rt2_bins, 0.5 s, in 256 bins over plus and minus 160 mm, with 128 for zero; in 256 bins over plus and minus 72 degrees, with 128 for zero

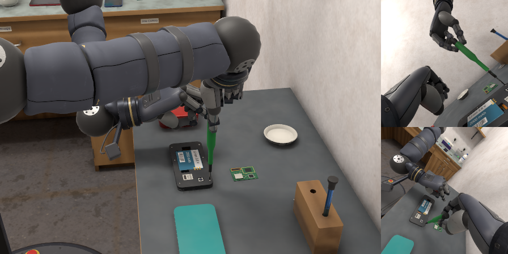R 496 -150 1022, 2 4 -100, -15 99 3, 2, tips 17 35 124, 17 59 125, 6 45 63, -10 43 56, -22 42 50. L 485 -37 959, 84 25 -49, -51 3 -86, 0, tips 21 -44 80, 18 -48 125, 6 -43 74, -10 -40 67, -22 -39 60. Base. Camera 509 -868 1489, -6 83 -56, 100 7 -1

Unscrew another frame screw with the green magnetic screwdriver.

0 128 129 129 128 128 143 255 128 128 128 128 128 128 128 128 128 128 128 128 128 128 128 128 128 128 128 128 128 255 128 128 128 128 128 128 128 128 128 128 128 128 128 128 128 128 128 128
